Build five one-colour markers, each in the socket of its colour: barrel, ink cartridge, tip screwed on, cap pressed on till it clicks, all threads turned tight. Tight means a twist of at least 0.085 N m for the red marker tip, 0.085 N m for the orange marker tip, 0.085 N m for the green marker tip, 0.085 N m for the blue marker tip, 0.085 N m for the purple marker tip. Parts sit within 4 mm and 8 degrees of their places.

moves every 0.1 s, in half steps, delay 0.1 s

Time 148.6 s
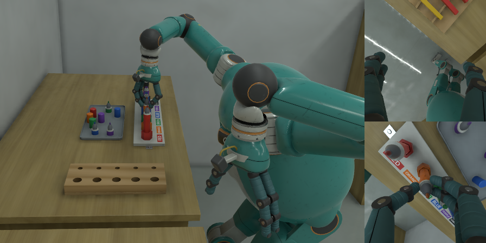C524 R474635589497600504418495556015t500483645i512515646m488516647e504577657 L532612406500600500434500575126t500575645i512426647m488426647e603576414

R497502497500614500500
R497500500500610500500
R497500500500590500500
R499500498500562500500e502492499
R500500500500534500500i500493498m500489496
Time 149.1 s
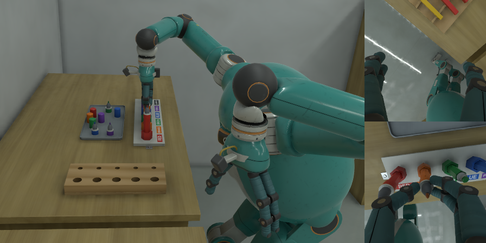C524 R474635589502600505502495600015t500483645i512515646m488516647e502577655 L532612406500600500434500575126t500575645i512426647m488426647e603576414

hold
hold
R500500500500500503500t500508497i500495498m500492497
R500498500498500504500t500503499i500498499m500497499
R500498500500492503500t500499500i500501500m500501500
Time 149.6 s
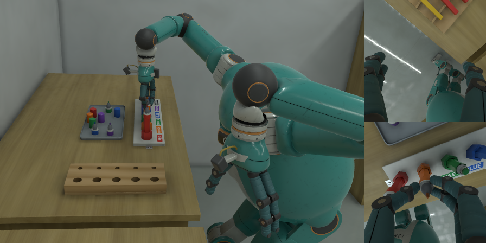C524 R474635589502600505517495598015t500483645i512516646m488516647e503576655 L532612406500600500434500575126t500575645i512426647m488426647e603576414

R500498500498476501500t500498500i500502500m500502500
R500500500500442500500t500497500i500503500m500503500
R503500500500408500500t500496500i500504500m500504500
R503500500500392500500t500495500i500505500m500506500
R501500502500388500500t500497500i500503500m500504500
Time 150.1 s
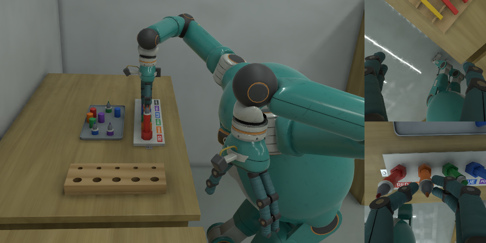C524 R474635589499600504476496597022t500480645i512519646m488519647e504577656 L532612406500600500434500575126t500575645i512426647m488426647e603576414

R501500502500388500500t500498500i500502500e509500505
R501500502500388500500
R501500502500388500500
R501500502502388499500
R500500503502388499500
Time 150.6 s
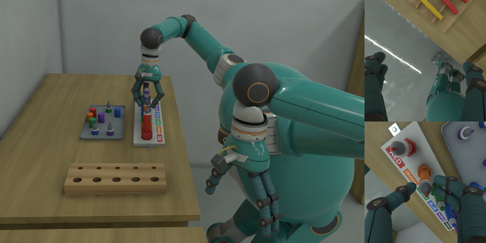C524 R474635590496600501402496518029t500476645i512523646m488523647e506578658 L532612406500600500434500575126t500575645i512426647m488426647e603576414

R500500503500388500500
R498500501500390500500e509498505
R498500501500388500500
R498500501500388500500
R498502501502388499500
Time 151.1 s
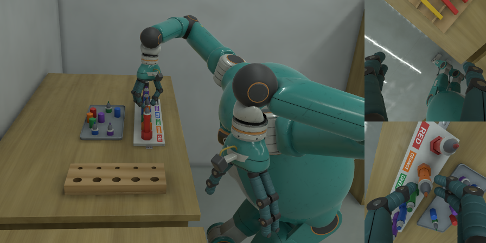C524 R474635590497600497428496431029t500476645i512523646m488523647e508579659 L532612406500600500434500575126t500575645i512426647m488426647e603576414

R498500501502388499500
R497500500500388500500
R497500500500388500500e495498497
R497500500500388500500
R499500498500388500500
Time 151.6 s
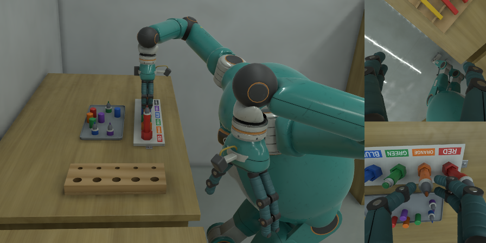C524 R473635590501600496534496406029t500476645i512523646m488523647e506580659 L532611406500600500434500575126t500575645i512426647m488426647e603575414

R499502498502388499500
R499500498502388499500
R499500498500392500500t500504500i500497500m500495499e492498494
R500500500500418500500i500496500m500494499
R500498500500448500500t500504500
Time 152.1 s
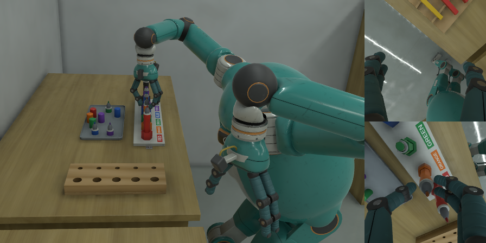C524 R473635590504600499596496471028t500477645i512522646m488522647e504580658 L532612406500600500434500575126t500575645i512426647m488426647e603576414

R500500500500476500500t500504500i500496500m500495500
Rt500504500i500496500m500496500
Rt500504500i500496500m500496500
R500500500500504500500t500501500i500501500m500501500
R500500500500526500500t500505498i500497499m500497499
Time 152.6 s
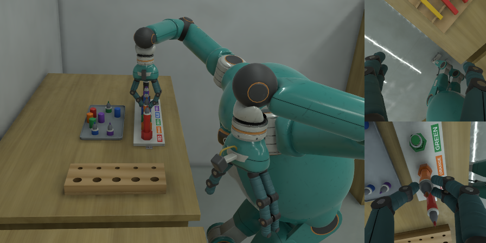C524 R473635590504600500600496494018t500482646i512517647m488516647e503580657 L532611406500600500434500575126t500575645i512426647m488426647e603576414

R500500500500556500500t500510496i500494497m500493497
R501502502500584500500t500512495i500490497m500489496
R501500502498604501500
R501500502498612501500t500511496
R501500502500614500500e511492504
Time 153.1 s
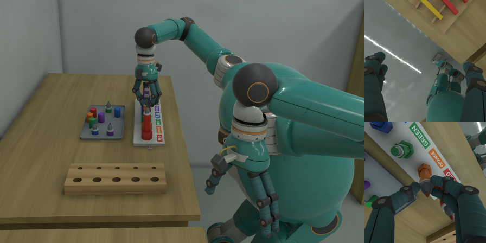C524 R473635590503600497573496432015t500483645i512516646m488515646e506581659 L532612406500600500434500575126t500575645i512426647m488426647e603576414

R501500502500614500500
R500500500500616500500
R502500499500614500500
R502500499500614500500
R502500499500614500500
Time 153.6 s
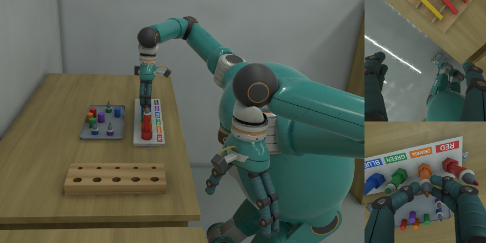C524 R474635590499600496486496401015t500483645i512516646m488515646e507580659 L532612406500600500434500575126t500575645i512426647m488426647e603576414

R502500499500614500500e502492499
R502500499500614500500
R500500497498616501500
R500500497500614500500
R500500497500614500500
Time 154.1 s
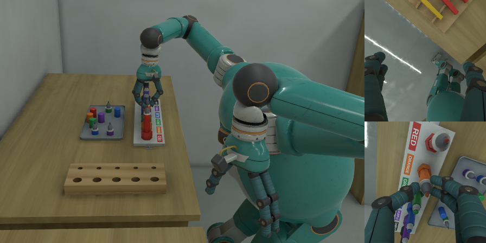C524 R474635590496600499406496465015t500483645i512516646m488515646e507579659 L532612406500600500434500575126t500575645i512426647m488426647e603576414

R500502497500614500500e494490492
R500500497500614500500
R499500498501614502500
R497502500501614502500
R497500500500614500500
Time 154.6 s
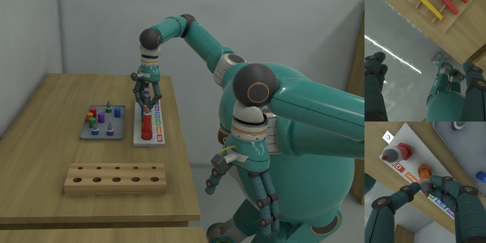C524 R474635589497600503424496565015t500483645i512516646m488515646e505577657 L532612406500600500434500575126t500575645i512426647m488426647e603576414

R499500498498610501500
R499500498498590501500
R499500498500564500500
R499500498500534500500
hold
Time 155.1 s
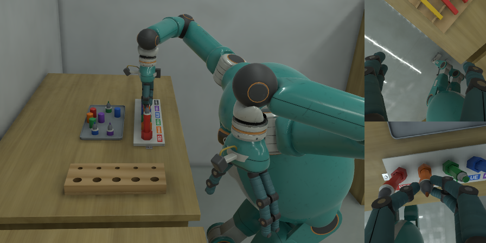C524 R474635589500600504501496600015t500483645i512516646m488515646e503577656 L532611406500600500434500575126t500575645i512426647m488426647e603576414

hold
R500500500500500500500t500509497i500494498m500493498
R500498500t500503499i500498499m500498499
R500498500500492500500t500499500i500501500m500501500e502492496
R500500500500476500500t500498500i500502500m500502500
R500500500500442500500t500497500i500503500m500503500
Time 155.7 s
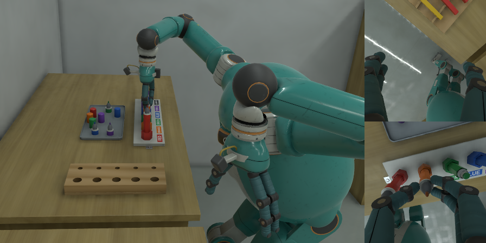C524 R474635589500600504504496600017t500482645i512517646m488516646e503577656 L532612406500600500434500575126t500575645i512426647m488426647e603576414

R501500502500410500500t500496500i500504500m500504500
R501500502500396500500t500496500i500504500m500505500
R503500500500392500500
R503500500500390500500t500498500i500502500
R501502502502388499500e509500508
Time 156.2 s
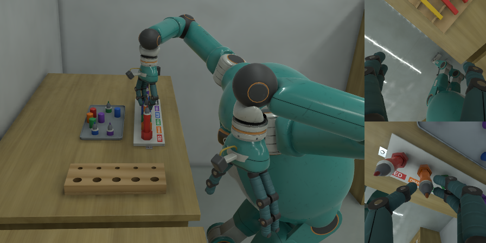C524 R474635589497600503432496574027t500477645i512522646m488522646e504578657 L532611406500600500434500575126t500575645i512426647m488426647e603576414

R500500503502390499500
R500500503500390500500
R500500503500390500500
R500500503500392500500
R498500501500390500500
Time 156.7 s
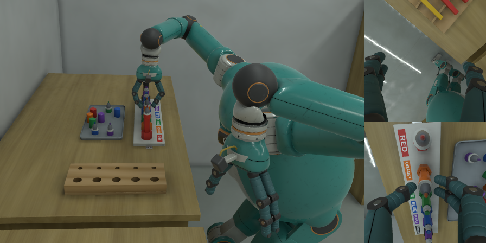C524 R474635590496600499402496479029t500476645i512523646m488523646e507579659 L532612406500600500434500575126t500575645i512426647m488426647e603576414

R498500501500390500500e507496502
R498500501502390499500
R498500501502390499500
R498502501500390500500
R498500501500392500500
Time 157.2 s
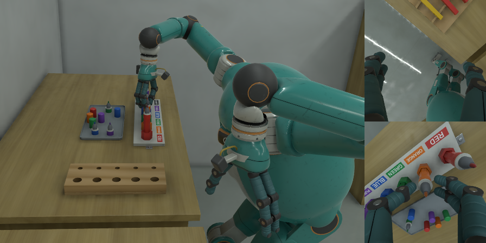C524 R474635590499600497467496406029t500476645i512523646m488523646e508579659 L532612406500600500434500575126t500575645i512426647m488426647e603576414

R497500500500390500500
R499500498502390499500
R499500498500390500500e492498494
R499500498500390500500
R499500498500390500500
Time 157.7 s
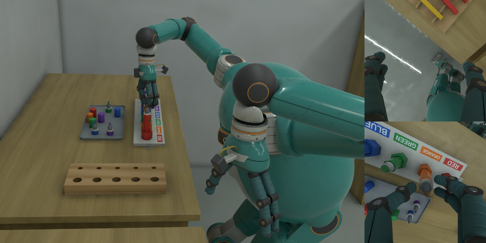C524 R473635590503600497563496423029t500476645i512523646m488523646e506580659 L532612406500600500434500575126t500575645i512426647m488426647e603576414

R499500498500396500500t500504500i500496500m500496500
R499500498500420500500t500505500i500495500
R500500500500448500500m500496500
R500500500500474500500t500505500i500495500m500496500
Rt500505500i500495500m500496500
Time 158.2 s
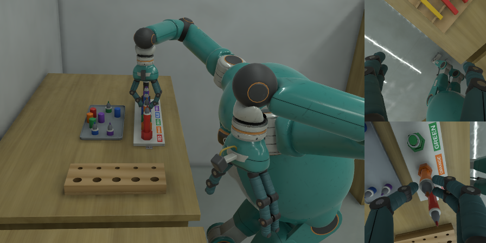C524 R473635590504600500600496495021t500481645i512518646m488519646e503581657 L532612406500600500434500575126t500575645i512426647m488426647e603576414

Rt500505500i500495500m500496500
R500500500500506500500t500501500i500499500m500501500
R500500500500528500500t500505498i500496498m500497499
R500500500500556500500t500510496i500492497m500493498e507492502
R501502502500584500500t500513494i500489496m500490496
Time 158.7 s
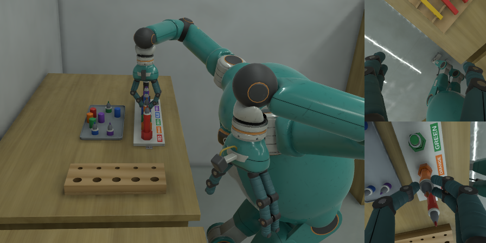C524 R473635590504600499599496488018t500483646i512517647m488518647e503581657 L532612406500600500434500575126t500575645i512426647m488426647e603576414

R501500502500604500500
R501500502500612500500t500513495i500489496m500491497
R501500502500614500500t500511496i500490497m500493498
R503500500500614500500t500512495i500489496m500492497
R503500500500616500500m500491497e510492502
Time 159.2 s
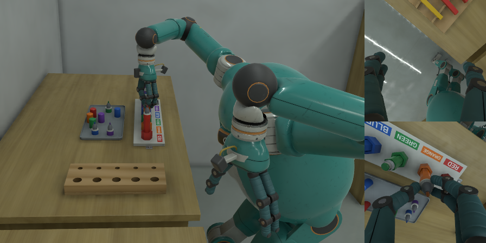C524 R473635590502600496549496413015t500484645i512516647m488516646e506580659 L532612406500600500434500575126t500575645i512426647m488426647e603576414

R503500500500614500500t500511496i500490497m500492498
R502500499500614500500t500513495i500489496m500491497
R502500499500614500500t500511496i500491497m500493498
R502500499500614500500t500512495i500490496m500492497
R502500499500614500500t500513495i500489496m500491497
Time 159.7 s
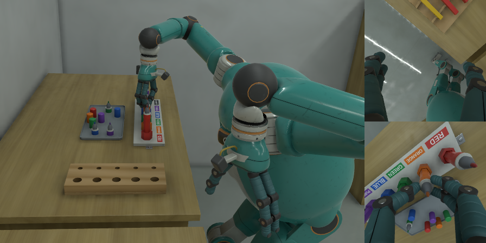C524 R474635590498600497447496415015t500484645i512516647m488516646e508579659 L532612406500600500434500575126t500575645i512426647m488426647e603576414

R500500497501616502500e495494497
R500500497501614502500
R500500497498614501500
R500500497498614501500
R497500497500614500500e491492492
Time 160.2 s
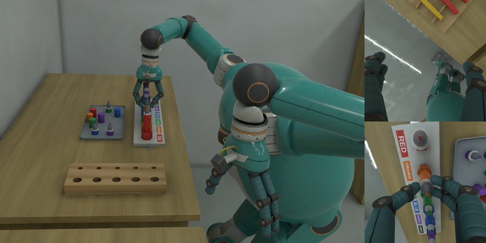C524 R474635590496600500400496505015t500484645i512516647m488516646e506579658 L532612406500600500434500575126t500575645i512426647m488426647e603576414

R497500497500616500500
R499500498500616500500
R499500498500614500500
R497500500500610500500
R497500500498588501500e500492497
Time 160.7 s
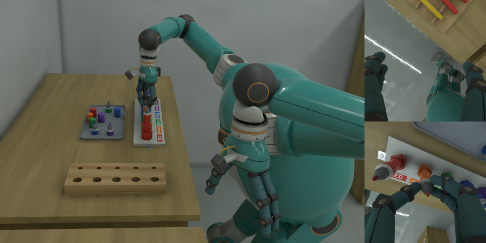C524 R474635589499600504457496590015t500484645i512516647m488516646e503578656 L532611406500600500434500575126t500575645i512426647m488426647e603576413

R500500500500562503500t500511496i500491497m500493497
R500500500501532502500t500509497i500492497m500494498
hold
R500500500500502500500
hold
